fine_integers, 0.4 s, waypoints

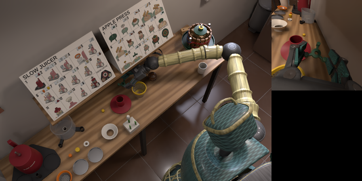R 795 103 881, 20 83 -52, 97 -23 0, 70. Base. Camera -47 446 2323, 45 -22 -87, -52 -85 -5
79527,10319,88147,-18142,-14355,-10201,7017,0,0,0

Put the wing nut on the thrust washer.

76695,-3847,92504,-19481,-13294,-10719,5504,-1,2,-4
